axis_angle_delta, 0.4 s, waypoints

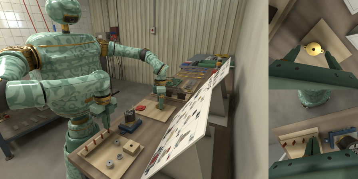R 416 -112 62, 0 0 -100, 2 100 0, 2. L 518 235 38, 0 0 -100, 51 -86 0, 85. Base. Camera 811 -443 433, -53 76 -38, 83 56 -5

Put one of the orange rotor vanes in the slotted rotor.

right position: 1.0 2.9 7.0; rotation: -0.01 0.00 -1.00 31.9; gripper: 0.0
left position: 0.0 0.0 0.0
base: 0.0 0.0 0.0
